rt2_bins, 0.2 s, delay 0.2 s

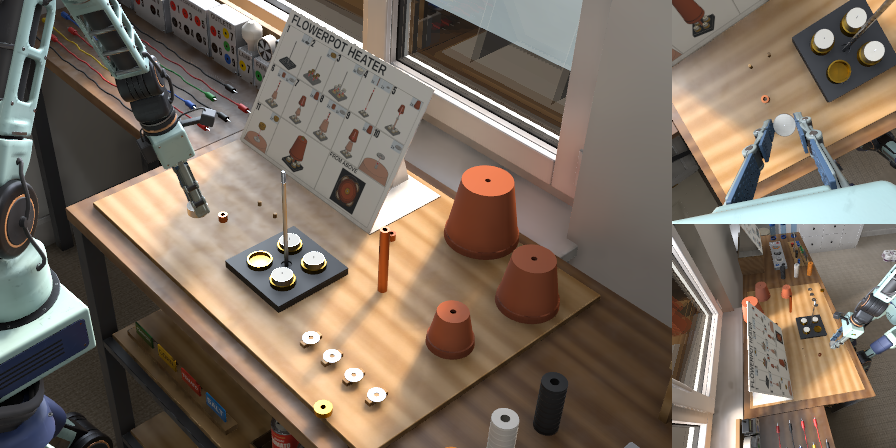R 472 147 107, 25 -8 -97, -34 -94 0, 37. Base. Camera -378 -1082 1217, 55 56 -62, 71 -70 0

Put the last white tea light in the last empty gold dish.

0 133 96 127 128 128 102 196 128 128 128
